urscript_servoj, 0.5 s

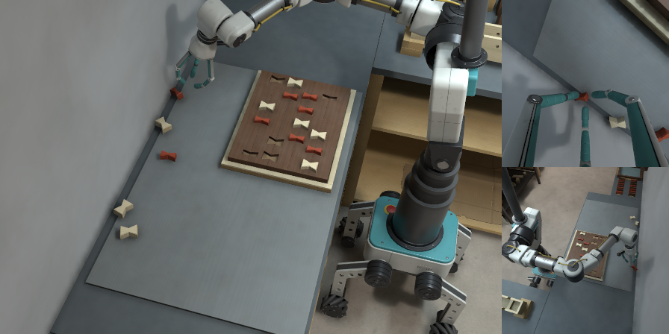R joints 105 10 -93 73 78 -85 -34, 791 12 891, 30 -6 -95, -11 99 -10, 30, tips 0 -21 199, 19 10 200, -19 11 200. Torso joints 227. Base. Camera 257 1370 2259, 15 -61 -78, -96 -27 2
servoj([1.8302, 0.1822, -1.6213, 1.2763, 1.3697, -1.4847, -0.5954])
rq_move(211)
set_thumb([0.000, -0.021, 0.199])
set_index([0.019, 0.010, 0.200])
set_middle([-0.019, 0.011, 0.200])
set_torso([0.227])
set_base([0.000, 0.000, 0.0000])

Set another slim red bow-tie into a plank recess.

servoj([1.7788, 0.1202, -1.6473, 1.1500, 1.2996, -1.4074, -0.6505])
set_index([0.019, 0.011, 0.200])
set_base([0.000, 0.000, 0.0003])
